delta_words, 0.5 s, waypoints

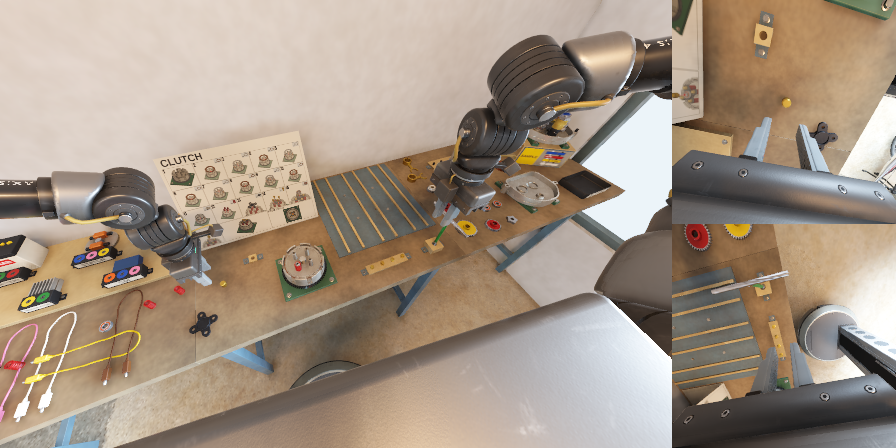R 246 396 337, 0 100 0, 37 0 -93, 18. L -350 554 268, 1 100 0, 38 0 -92, 36. Base. Head -15 51. Camera 638, 0 78 62, 100 0 0

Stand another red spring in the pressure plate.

R right 0 tipaway 0 L left 106 down 26 near 12 tipaway 0
